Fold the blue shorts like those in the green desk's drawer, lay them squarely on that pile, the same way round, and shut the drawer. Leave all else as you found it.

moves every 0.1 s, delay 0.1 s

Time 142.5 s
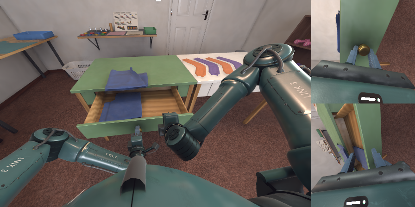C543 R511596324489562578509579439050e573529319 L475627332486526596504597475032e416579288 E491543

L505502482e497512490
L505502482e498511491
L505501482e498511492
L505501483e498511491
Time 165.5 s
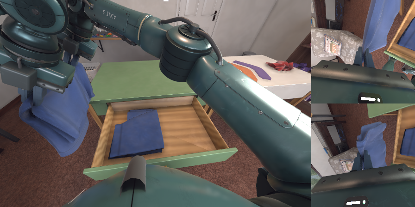C543 R420542343439579494578562514008e514518305 L426543297439579494578561513007e399484258 E491543

hold
hold
hold
hold
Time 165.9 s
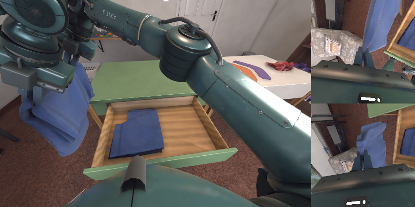C543 R420542343439579494578562514008e514518305 L426543297439579494578561513007e399484258 E491543

hold
hold
hold
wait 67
R498505500499499501500 L500505499500498502500
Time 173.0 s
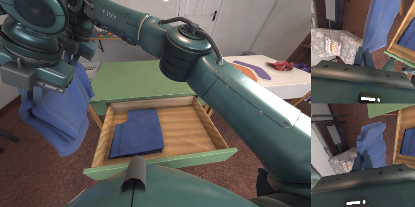C543 R420542343439579494578562514008e514518305 L426543297439579494578561513007e399484258 E491543

R496510500499499502500 L498510498500498503500
R495514500499499503500 L497514498500499503500
R496515500500500503500 L496514499500499502500
R497515500500500503500 L496515499500499503500e503501505
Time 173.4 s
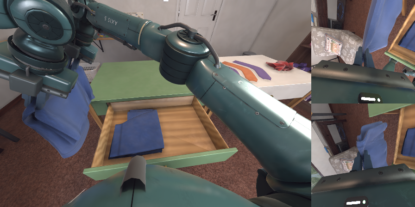C543 R419545342437577492576563514008e514521306 L426546297437577493576564514007e400484260 E491543

R497516500500500503500 L497515499
R497516500 L497516499500500502500
R497517500500500502500 L497517499500500502500
R498517500 L498517500
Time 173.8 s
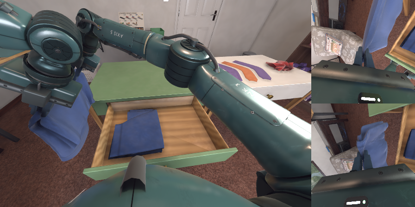C543 R417552342434575492574566514008e517525309 L424553296434575493574566514007e401485262 E491543

R499518500 L500517500
R500519500 L500519500
R500521500 L500521500
R500522501 L500522500
